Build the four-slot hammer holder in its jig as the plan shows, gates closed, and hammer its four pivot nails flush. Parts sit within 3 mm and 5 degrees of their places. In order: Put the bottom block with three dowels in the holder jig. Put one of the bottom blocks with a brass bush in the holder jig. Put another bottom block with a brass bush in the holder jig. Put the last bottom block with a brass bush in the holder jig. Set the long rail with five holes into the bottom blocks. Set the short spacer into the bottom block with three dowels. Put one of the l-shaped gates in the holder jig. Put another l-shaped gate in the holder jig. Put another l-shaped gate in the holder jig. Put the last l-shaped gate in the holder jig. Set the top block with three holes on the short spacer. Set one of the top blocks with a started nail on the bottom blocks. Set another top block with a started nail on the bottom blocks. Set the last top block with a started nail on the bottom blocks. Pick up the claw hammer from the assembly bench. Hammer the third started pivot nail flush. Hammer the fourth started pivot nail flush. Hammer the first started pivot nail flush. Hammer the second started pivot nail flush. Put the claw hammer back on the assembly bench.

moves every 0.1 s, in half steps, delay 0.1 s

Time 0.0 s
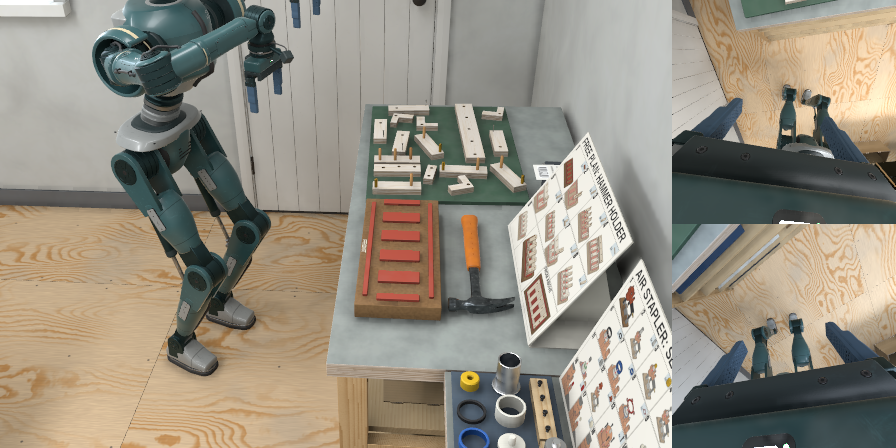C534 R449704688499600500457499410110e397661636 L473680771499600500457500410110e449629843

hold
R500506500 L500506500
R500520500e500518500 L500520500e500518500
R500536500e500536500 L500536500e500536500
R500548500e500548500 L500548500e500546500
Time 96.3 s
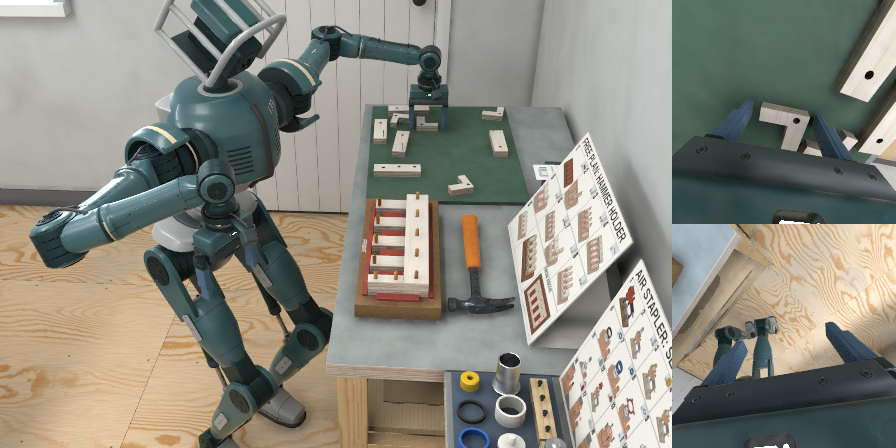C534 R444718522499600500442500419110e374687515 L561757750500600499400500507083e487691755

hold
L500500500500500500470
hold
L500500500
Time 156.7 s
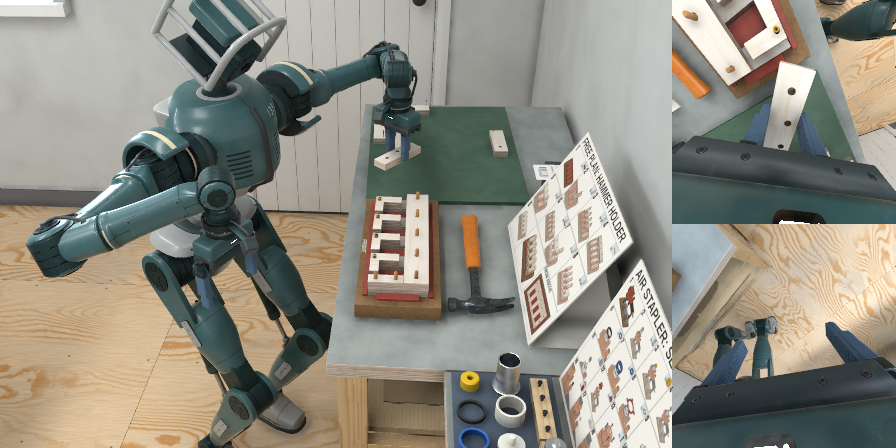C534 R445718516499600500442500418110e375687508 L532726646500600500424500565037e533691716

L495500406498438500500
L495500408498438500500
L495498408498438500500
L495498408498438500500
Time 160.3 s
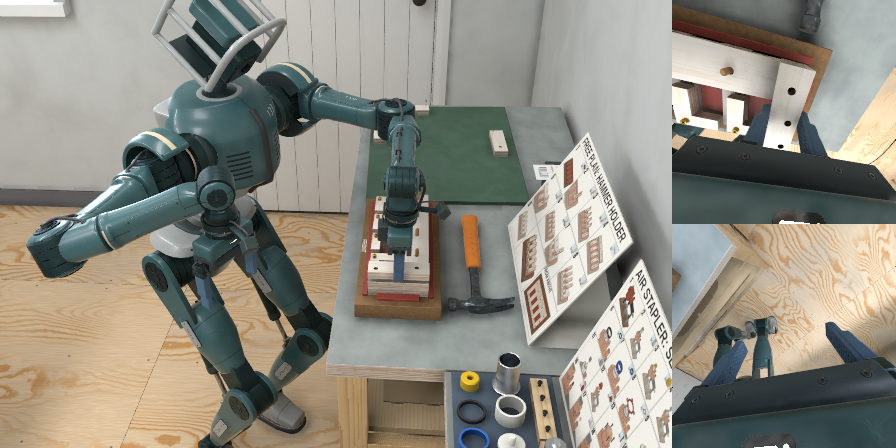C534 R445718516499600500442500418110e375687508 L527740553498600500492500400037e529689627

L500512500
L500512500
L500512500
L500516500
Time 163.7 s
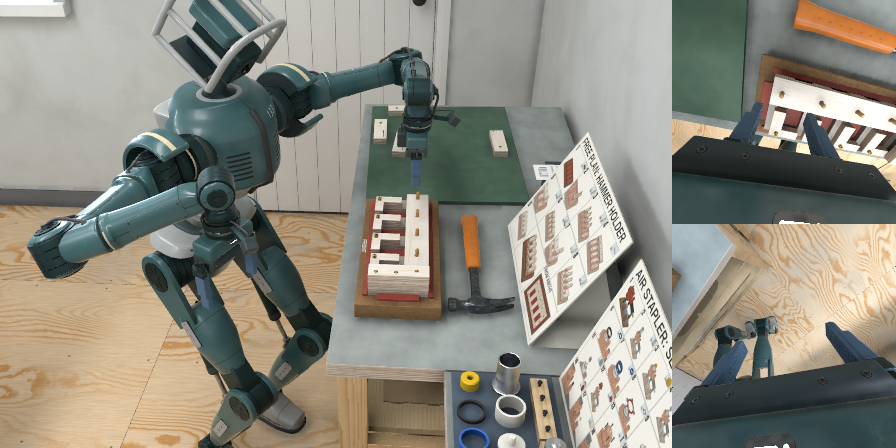C534 R445718516499600500442500418110e375688508 L541727631499600499493499400058e540687701

L514500611502498500500
L512500611
L510500612
L510500612
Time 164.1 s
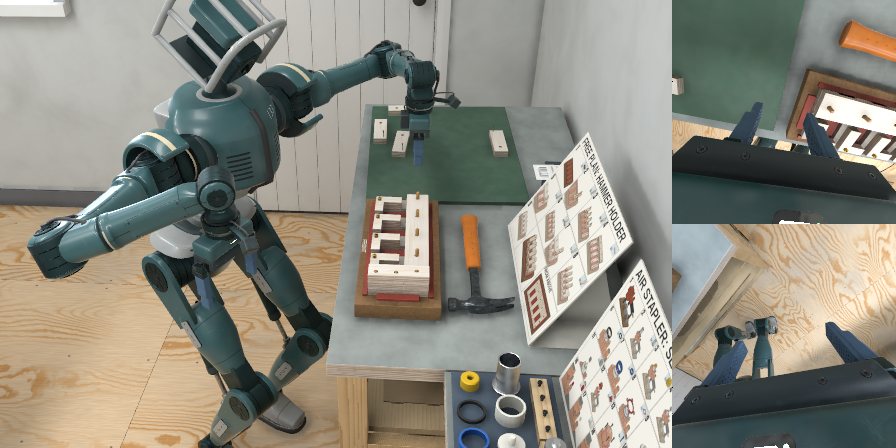C534 R445718516499600500442500418110e375688508 L544727654499600499494499400058e529691722

L510500612
L510500612
L508500612502498500500
L506500612
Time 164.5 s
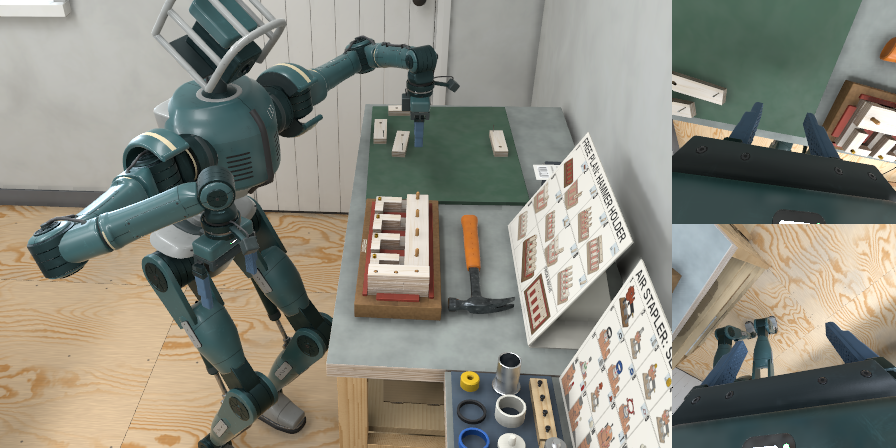C534 R445718516499600500442500418110e375688508 L547727681499600499494499400058e508694741

L504500610
L504500610
Re500498500 L504502612e425484526
L502502610e427462520
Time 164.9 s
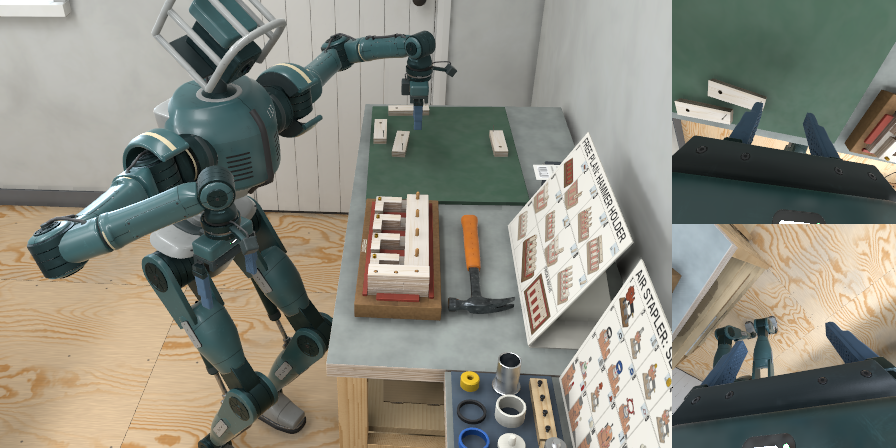C534 R445718516499600500442500418110e375688508 L548727701499600499495499400058e496695747

L500500612e427450516
L500500608e442452507
L500500610e452468505
L500500610500498500500
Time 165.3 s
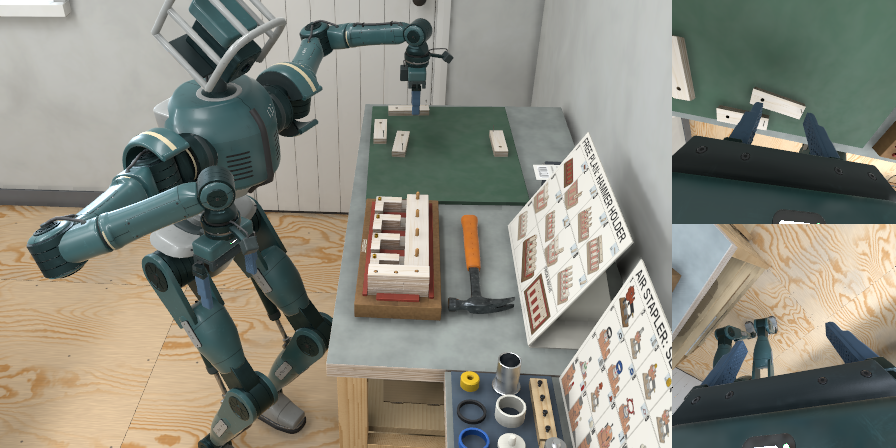C534 R445718516499600500442500418110e375688508 L549727728500600500495500400058e479685751

L500500610
L500502610
L500502612
L500508610
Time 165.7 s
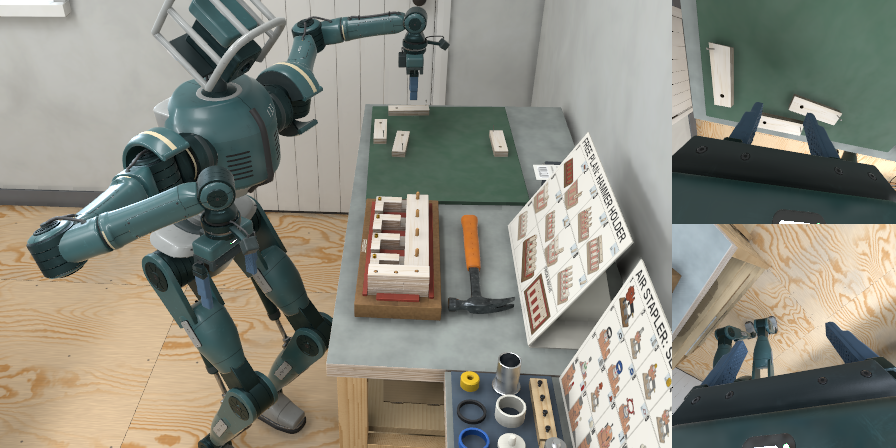C534 R445718516499600500442500418110e375687508 L549727752500600499496499400058e475684751

L500516606
L502528602
L501542592
L502556566
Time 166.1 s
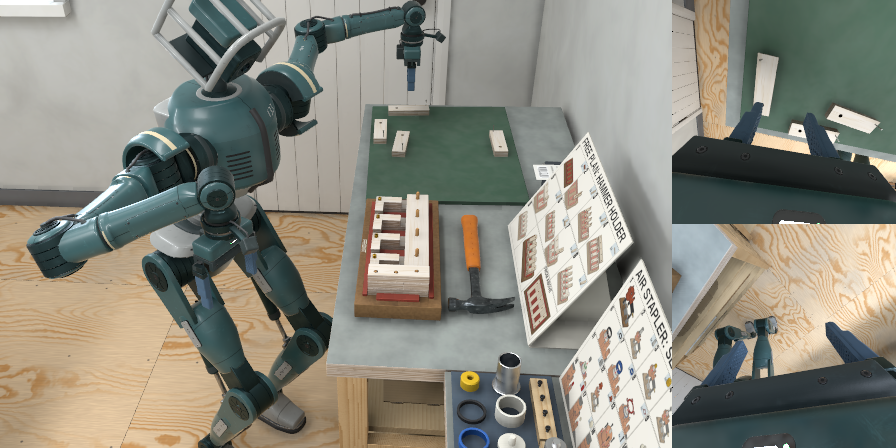C534 R445718516499600500442500418110e375687508 L549731771500600500496500400058e477684751

L502558538
L503546516
L502530504e504516502
L502514500500498500500
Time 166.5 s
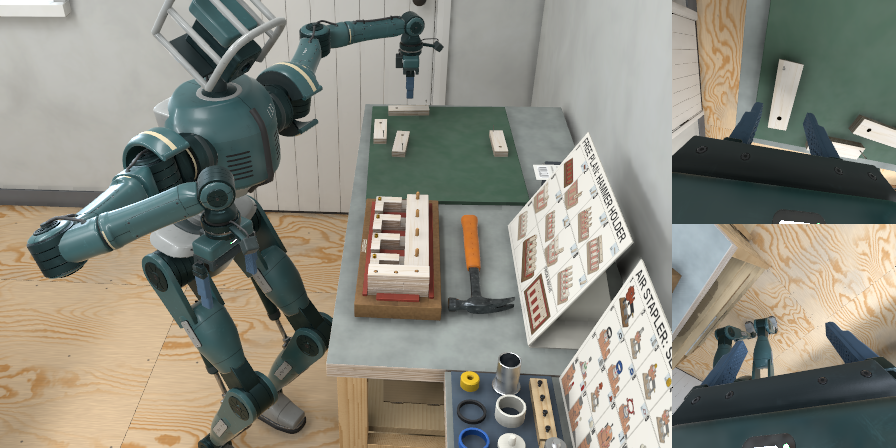C534 R445718516499600500442500418110e375688508 L549743779500600500496500400058e480688751

hold
hold
hold
L500508500
L500518500
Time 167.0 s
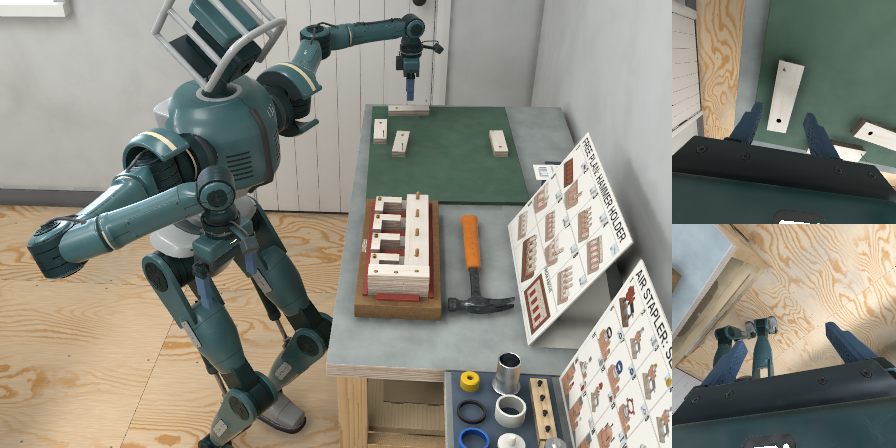C534 R445718516499600500442500418110e375688508 L549743779500600500497500400058e480688751

L498532500500498500500
L498542500
L500546502500498500500
L502542500
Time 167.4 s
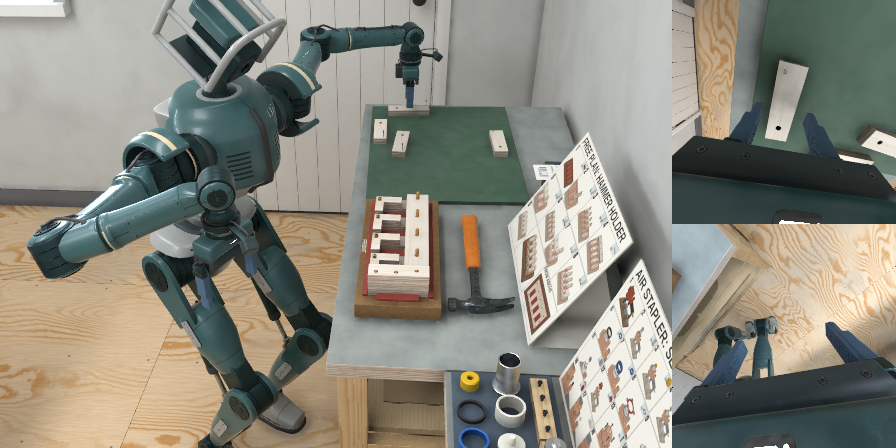C534 R445718516499600500442500418110e375688508 L549750779500600500498500400058e480690751

L500532500
L500520500
L500510500
hold
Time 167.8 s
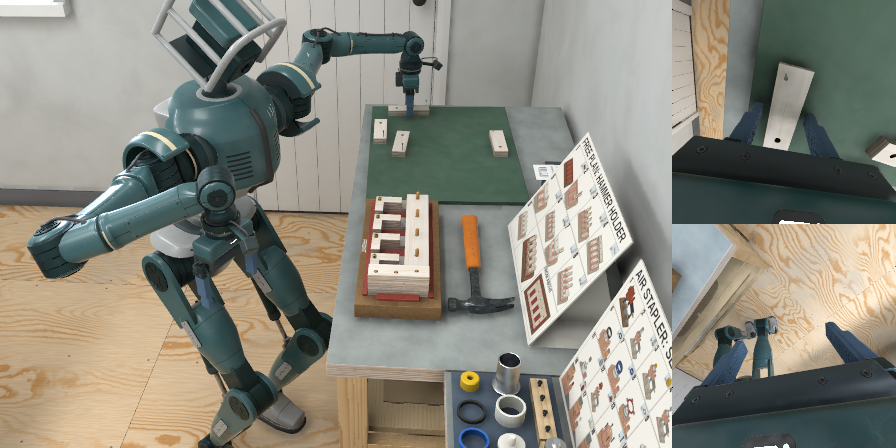C534 R445718516499600500442500418110e375688508 L549757779500600500498500400058e480691751

hold
L500500500500500500470
hold
hold
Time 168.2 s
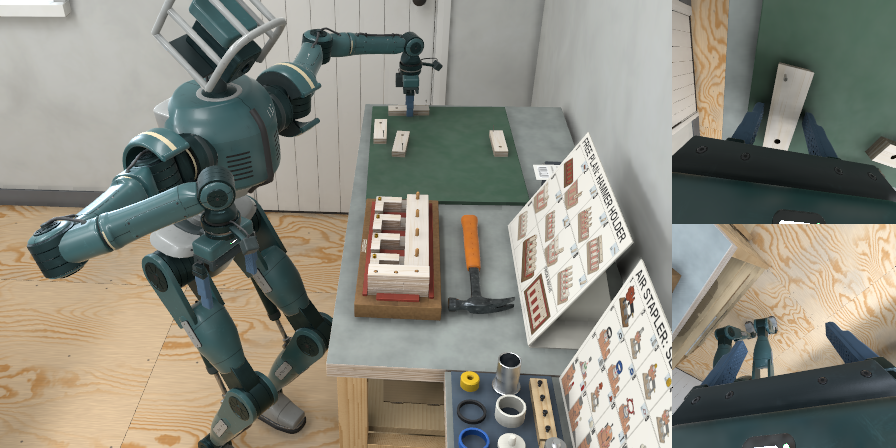C534 R445718516499600500442500418110e375688508 L549757779500600500498500400050e480691751

hold
hold
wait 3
L498490500
L498476500
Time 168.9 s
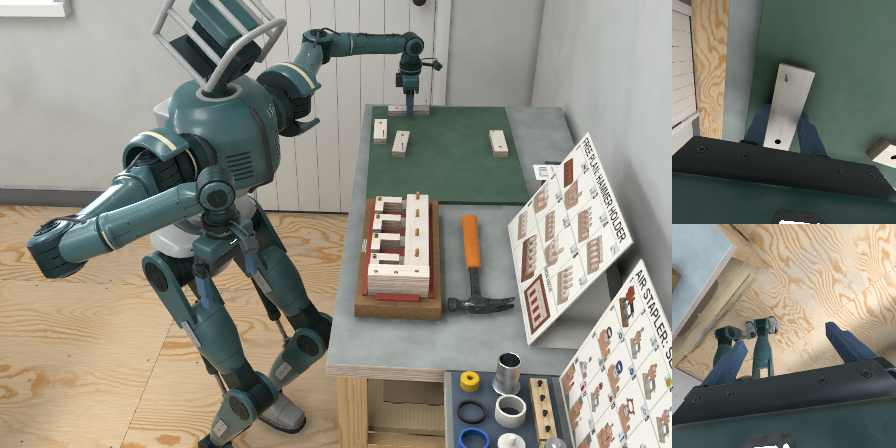C534 R445718516499600500442500418110e375688508 L549757779500600500498500400037e480691751

L500454500
L500434498
L500414494500502500500
L499402484500508500500
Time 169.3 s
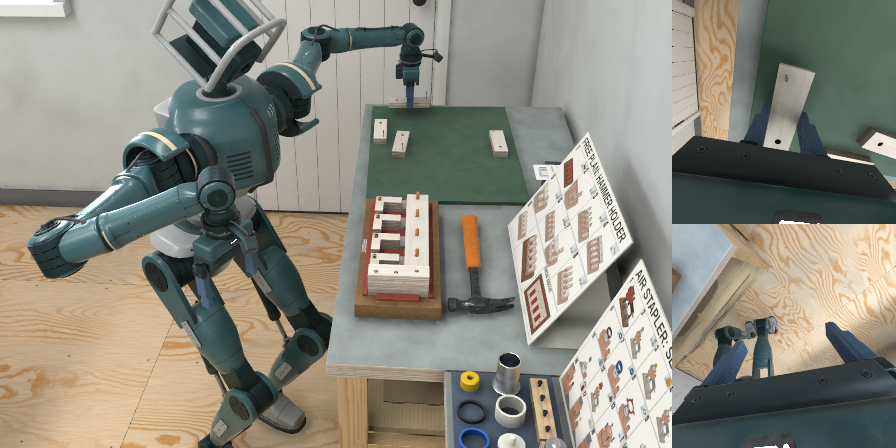C534 R445718516499600500442500418110e375688508 L549748779500600500498500400037e480689751

L499412454500520502500
L500430424500534502500
L501454404500544500500
L502472394500548500500
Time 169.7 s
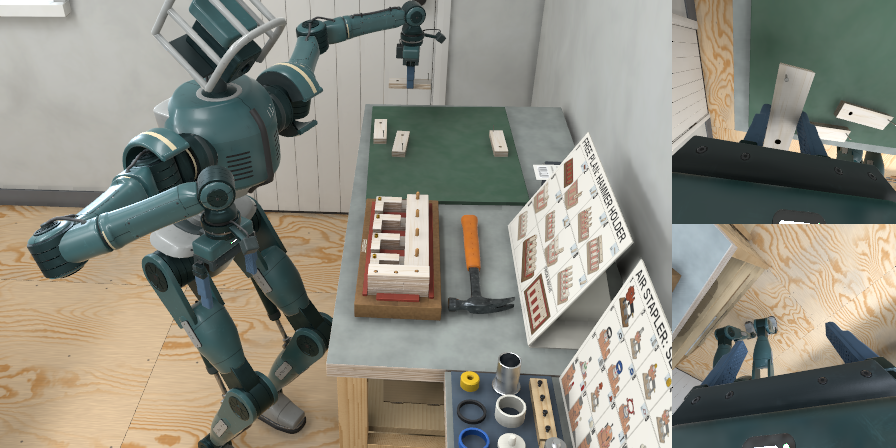C534 R445718516499600500442500418110e375688508 L549730770500600500484500401037e477684751

L502488388498550500500
L502496388498550500500e504512502
L502498388498552500500
L504500386500552500500
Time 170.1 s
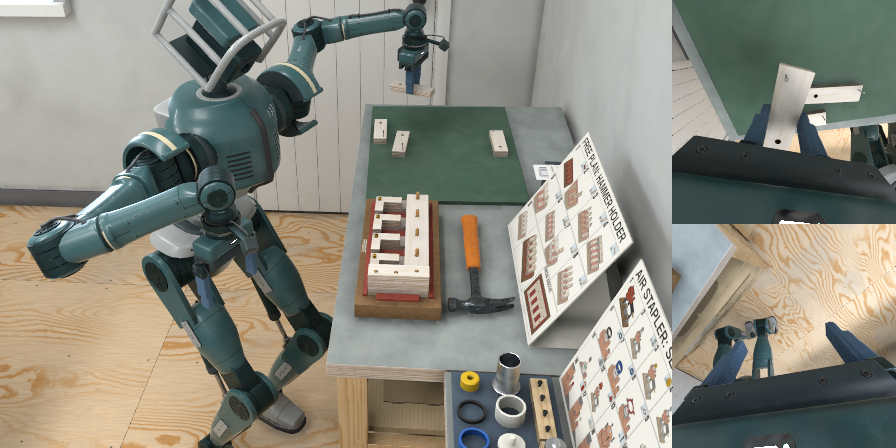C534 R445718516499600500442500418110e375687508 L549726744500600500447501415037e476685751

L502502386500550500500
L502500386498550500500
L502500388498552502500
L500500388500552502500
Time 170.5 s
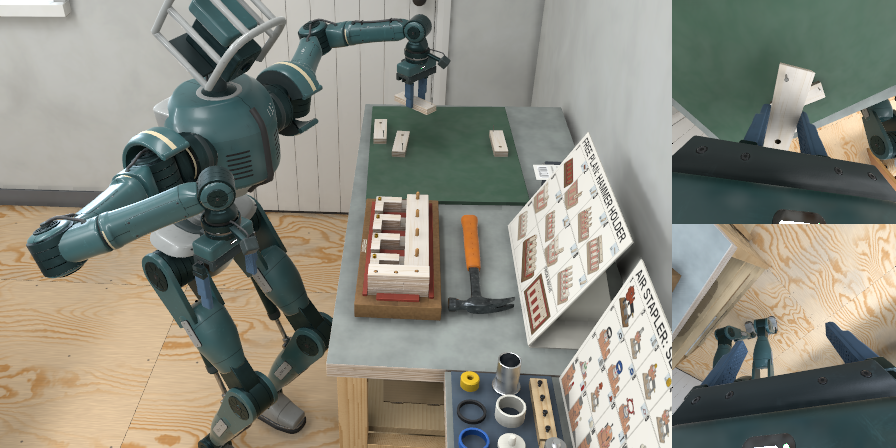C534 R445718516499600500442500418110e375687508 L549726723500600500422501437037e481685751

L498502386500550500500e563514484
L498500388498550500500e569518480
L496500388498550500500e575516474
L494500388498550500500e580514465
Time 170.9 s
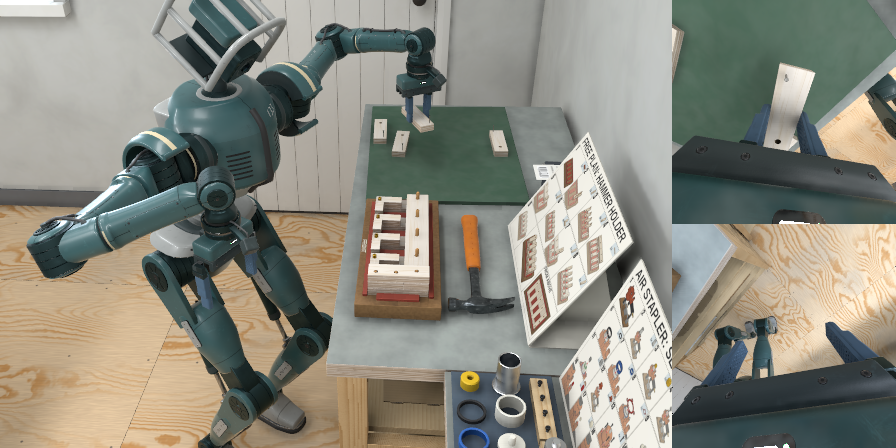C534 R445718516499600500442500418110e375688508 L548726699500600501405500470037e494688747

L492500388500548500500
L494498386500550500500
L492500386500550500500
L490500388498550500500
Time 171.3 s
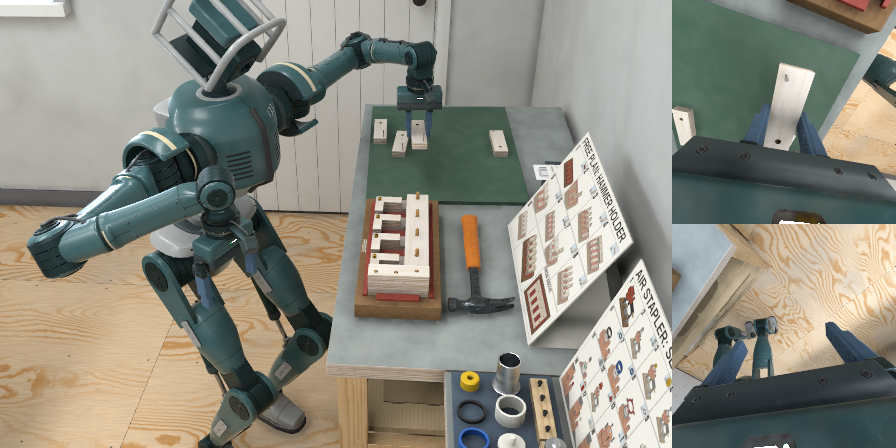C534 R445718516499600500442500418110e375688508 L547726675500600501400500506037e512691738

L488500389498550500500
L486500389500550500500
L486500389500548500500e571508404
L484500389500548500500e561492402
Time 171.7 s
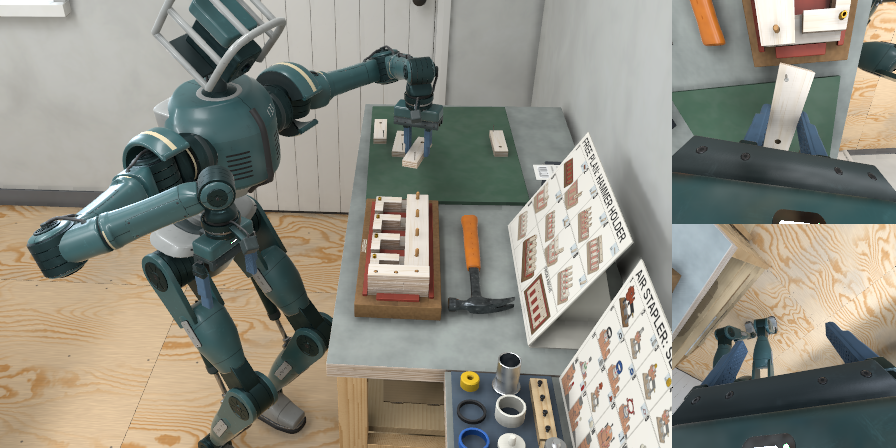C534 R445718516499600500442500418110e375687508 L544726652500600500409500542037e530696720

L482498389498550500500e551476405
Re498500500 L482500389498550500500e539466406
L482500389500550500500e533468402
L480500391500550500500e524472396
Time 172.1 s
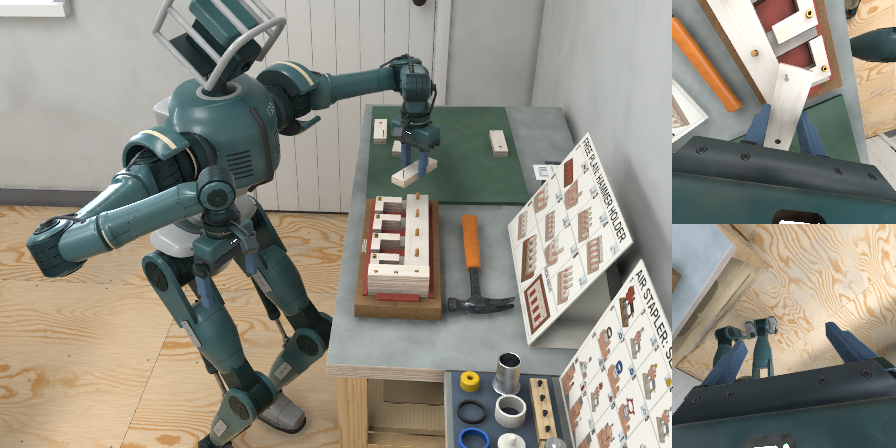C534 R445718516499600500442500418110e375688508 L539726625500600500434500575037e543690694

Re500496500 L480498389500550500500e516474395
L480498391498548500500e510484395
L480502391498548500500e502490392
L478506389500548500500
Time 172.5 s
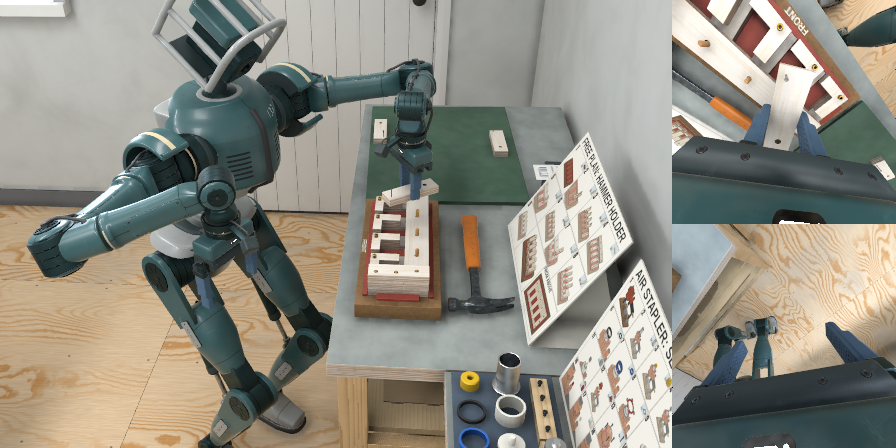C534 R445718516499600500442500418110e375687508 L535726602500600500465499594037e545686671

L480510391500548500500
L480516397498546500500
L483526413498540500500
L488532435498530500500
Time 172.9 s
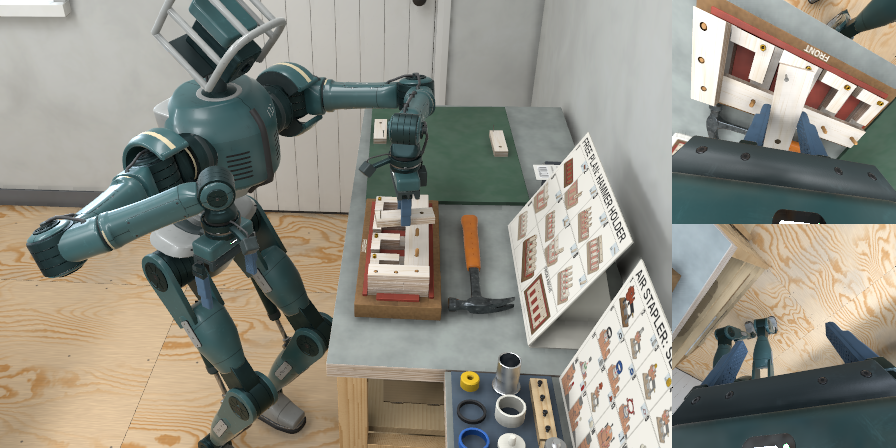C534 R445718516499600500442500418110e375687508 L530728579500600501499499600037e541687650

L494532460498518500500
L499526484
L502514496
L502506500500500500500
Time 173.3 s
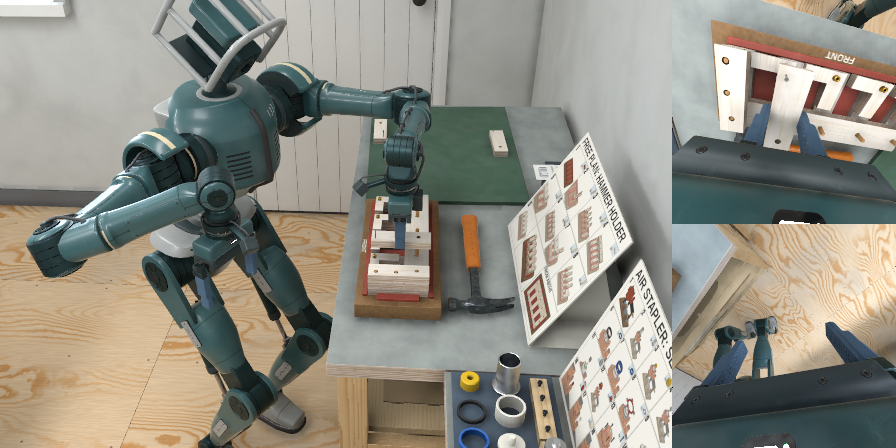C534 R445718516499600500442500418110e375687508 L529734572500600500510500599037e539690645

hold
hold
hold
L496502502500498500500
L494506502500496502500
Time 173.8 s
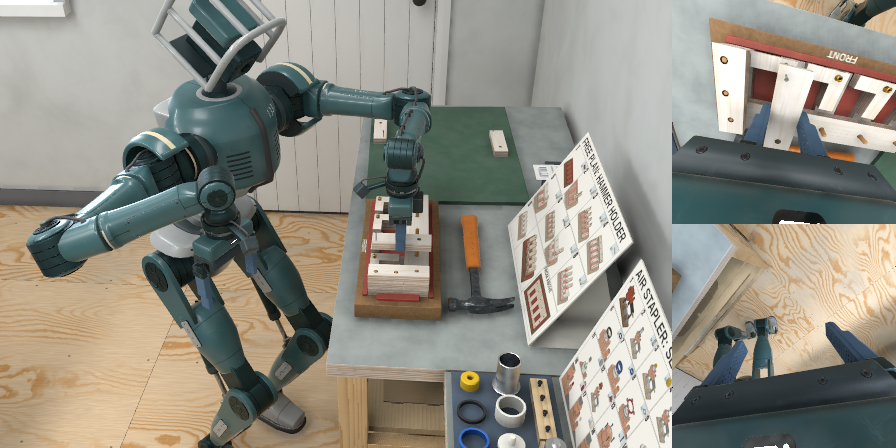C534 R445718516499600500442500418110e375687508 L529735572500600500510500599037e540690645

L496508502
L498510500
L500512500
L500512500
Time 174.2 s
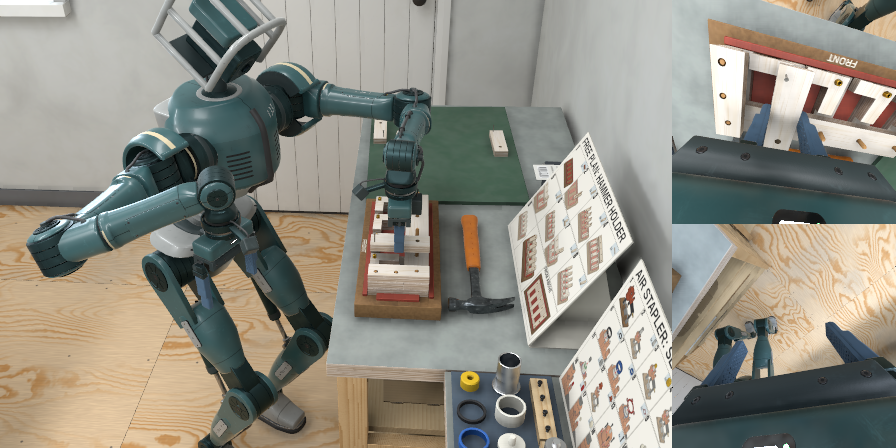C534 R445718516499600500442500418110e375687508 L528736573499600500509500600037e540691646

L500510500
L500510500
L500512500
L500512500
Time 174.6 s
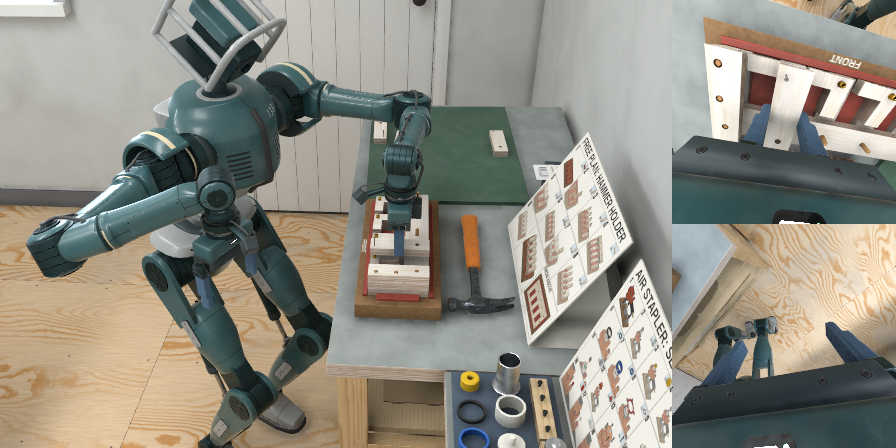C534 R445718516499600500442500418110e375687508 L528739573499600500509500600037e540693646

L500512500
L500510500
L500510500
L500512500
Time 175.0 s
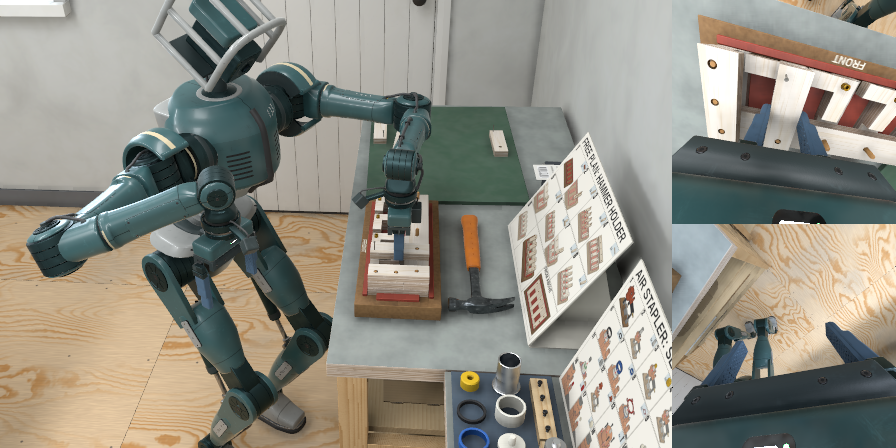C534 R445718516499600500442500418110e375687508 L528741573499600500509500600037e540694646

L500516500500500500500
L500500500
hold
hold
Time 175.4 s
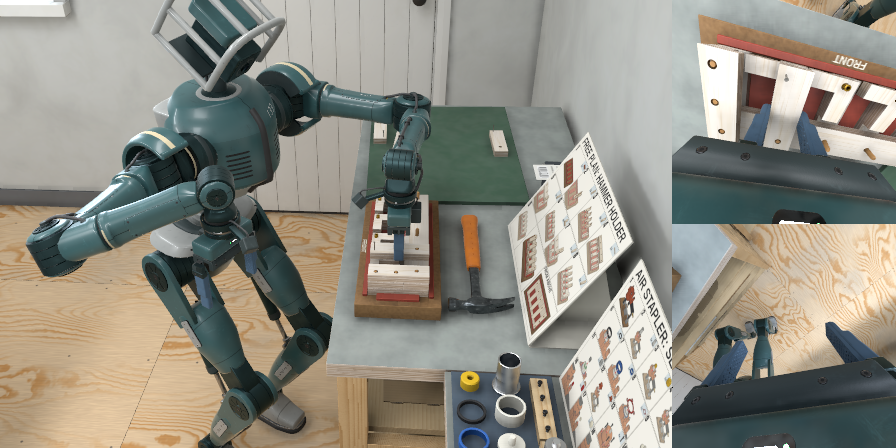C534 R445718516499600500442500418110e375687508 L528741573499600500509500600037e540694646

hold
hold
hold
L500500500500500500512
hold
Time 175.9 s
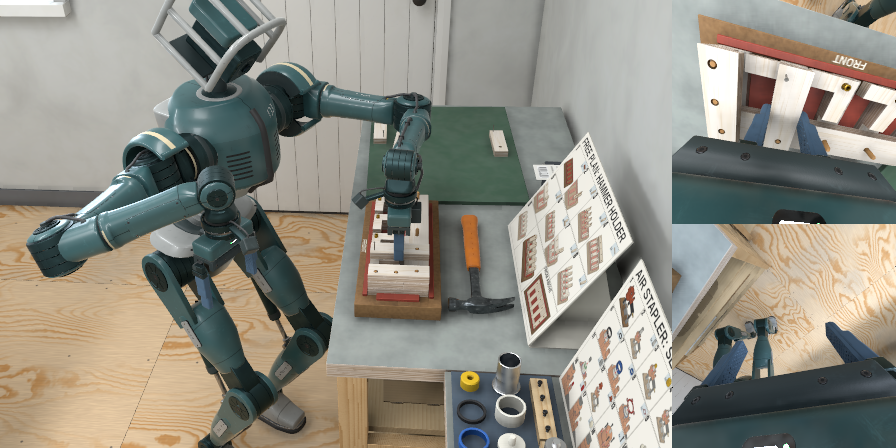C534 R445718516499600500442500418110e375687508 L528741572499600500509500600037e540694646

hold
hold
L500496500
L500488500
